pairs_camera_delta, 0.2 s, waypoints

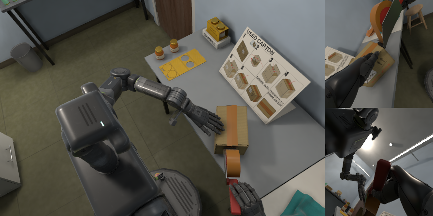R 272 306 861, -40 -69 60, -32 -50 -80, 16, tips 19 29 124, 21 61 126, 4 58 125, -13 58 120, -28 57 109. L 180 91 1084, 16 49 86, -91 -26 31, 29, tips 56 -104 75, 27 -144 97, 4 -153 102, -18 -145 97, -40 -123 85. Base. Camera 1123, -14 -49 -86

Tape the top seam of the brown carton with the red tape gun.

R: position x=+1 y=+3 z=+11 rotation rx=+1.2 ry=+0.0 rz=-0.3 grip=-15 thumb thumb_x=-10 thumb_y=+26 thumb_z=-10 index index_x=-1 index_y=-18 index_z=-8 middle middle_x=+0 middle_y=-5 middle_z=-2 ring ring_x=+0 ring_y=-1 ring_z=+0 little little_x=+0 little_y=+0 little_z=+0 | L: position x=-3 y=+4 z=+8 rotation rx=+0.6 ry=-2.3 rz=+1.6 grip=-15 thumb thumb_x=+0 thumb_y=+0 thumb_z=+0 index index_x=+0 index_y=+0 index_z=+0 middle middle_x=+5 middle_y=+17 middle_z=+15 ring ring_x=+0 ring_y=+0 ring_z=+0 little little_x=+0 little_y=+0 little_z=+0 | base forward=+0 left=+0 turn_left=+0.0
